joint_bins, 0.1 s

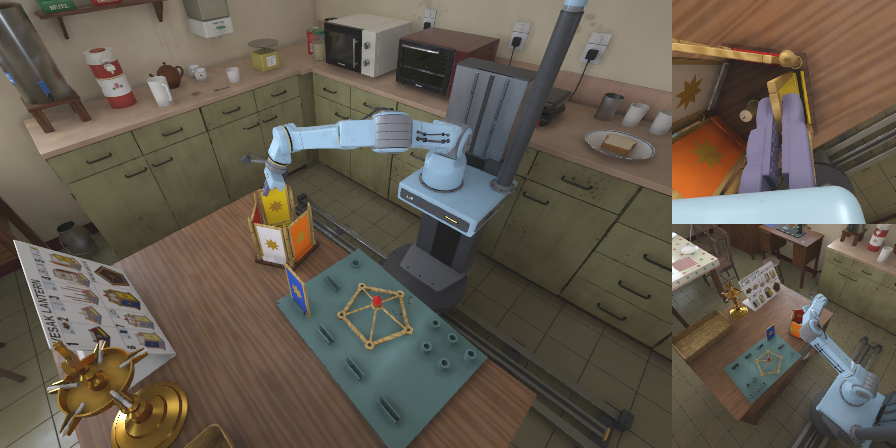R joints -8 63 -71 92 73 65 99, 636 -315 205, 46 -20 -86, -40 -91 0, 4. Torso joints 538. Base. Camera 1033 474 843, -48 -54 -69, -73 69 -3

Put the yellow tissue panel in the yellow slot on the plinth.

127 133 126 127 129 130 131 5 128 128 128 128
